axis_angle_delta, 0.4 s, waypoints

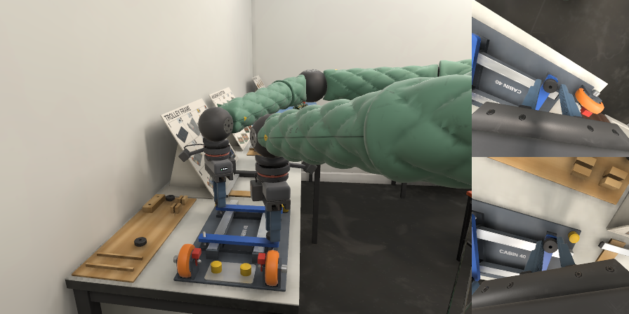R 854 76 854, 0 0 -100, 50 -87 0, 27. L 697 234 863, 0 0 -100, -29 96 0, 36. Base. Camera 645 860 1218, 19 -94 -29, -98 -19 -3

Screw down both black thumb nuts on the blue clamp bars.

right position: 0.0 0.0 -0.1; gripper: 0.0
left position: 0.0 0.0 -0.7; rotation: 0.00 0.00 1.00 52.1
